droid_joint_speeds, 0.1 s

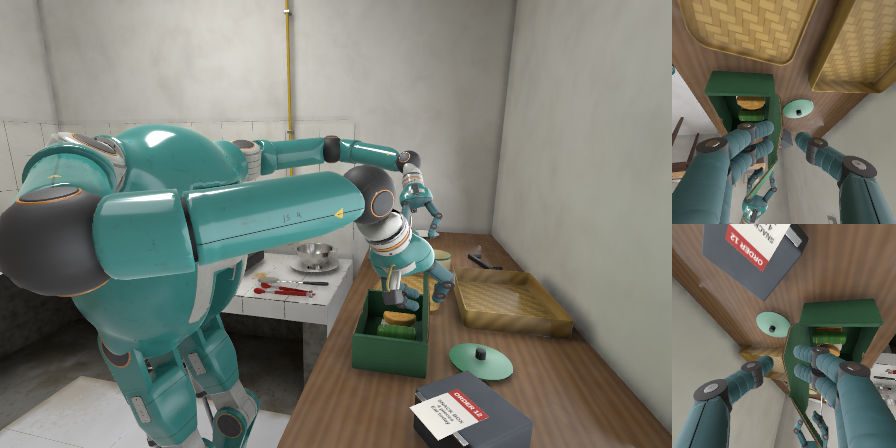R joints 74 58 -53 91 93 -58 -133, 587 -117 201, 31 55 -77, -95 14 -28, 22, tips 0 -20 146, 12 19 147, -12 19 147. L joints 85 78 -76 86 -52 54 23, 567 249 216, 25 -59 -77, 97 19 16, 23, tips 0 21 145, 12 -20 147, -12 -19 147. Torso joints 472. Base. Camera 596 -640 436, -28 93 -22, 96 29 0

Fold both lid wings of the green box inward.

[-0.09, -0.07, -0.04, 0.07, -0.18, 0.17, 0.08, 0.86, 0.000, 0.000, 0.000, 0.000, 0.000, 0.000, 0.000, 0.000, 0.000, -0.04, -0.02, -0.04, 0.12, -0.12, -0.20, 0.04, 0.85, 0.000, -0.039, -0.010, 0.000, 0.031, -0.011, 0.000, 0.036, -0.011, 0.000, 0.000, 0.000, 0.00]
